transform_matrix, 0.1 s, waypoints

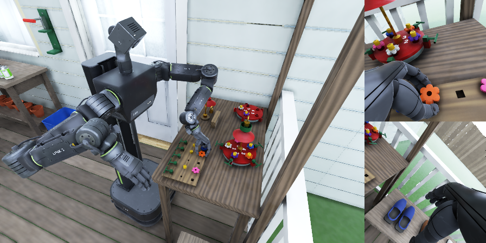R 402 -380 248, 0 0 -100, 99 17 0, 81, tips 13 -10 103, 18 89 104, 3 90 105, -11 90 102, -24 88 86. L 474 6 28, 8 -41 -91, -89 -44 12, 29, tips 13 -18 104, 20 -62 106, 5 -58 104, -8 -35 49, -18 -34 45. Base. Camera 711 -630 774, -38 68 -62, 88 48 0
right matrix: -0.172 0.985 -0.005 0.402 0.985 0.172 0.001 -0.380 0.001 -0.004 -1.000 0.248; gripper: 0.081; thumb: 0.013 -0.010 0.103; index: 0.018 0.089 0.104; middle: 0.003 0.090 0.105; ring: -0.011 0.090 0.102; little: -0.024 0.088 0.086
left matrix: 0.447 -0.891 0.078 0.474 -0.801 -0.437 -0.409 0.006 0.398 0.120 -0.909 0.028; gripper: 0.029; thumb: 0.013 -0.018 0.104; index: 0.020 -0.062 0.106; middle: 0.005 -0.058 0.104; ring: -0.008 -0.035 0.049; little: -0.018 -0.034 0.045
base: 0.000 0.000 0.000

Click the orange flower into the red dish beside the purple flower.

right matrix: -0.172 0.985 -0.004 0.402 0.985 0.172 0.001 -0.380 0.001 -0.004 -1.000 0.248
left matrix: 0.448 -0.891 0.076 0.474 -0.801 -0.437 -0.409 0.006 0.398 0.122 -0.909 0.026; gripper: 0.014; thumb: 0.013 -0.024 0.103; index: 0.020 -0.056 0.105; middle: 0.005 -0.057 0.105; ring: -0.009 -0.035 0.049
base: 0.001 -0.001 0.001
